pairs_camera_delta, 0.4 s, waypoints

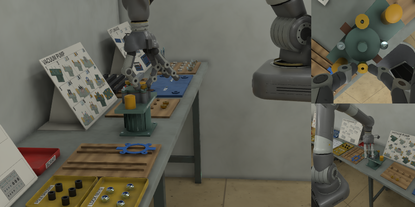R -42 -72 1568, 6 96 27, 86 -18 48, 20, tips 0 -24 176, 30 114 166, 0 20 178, -30 115 166. Base. Camera 541, -6 -96 -27

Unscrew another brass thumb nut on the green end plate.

position x=+0 y=-1 z=+0 rotation rx=-2.6 ry=-46.5 rz=-13.2 grip=-15 thumb thumb_x=+0 thumb_y=+4 thumb_z=-2 index index_x=+0 index_y=+1 index_z=+0 middle middle_x=+0 middle_y=-4 middle_z=-1 ring ring_x=+0 ring_y=+0 ring_z=+0 | base forward=+0 left=+0 turn_left=+0.0
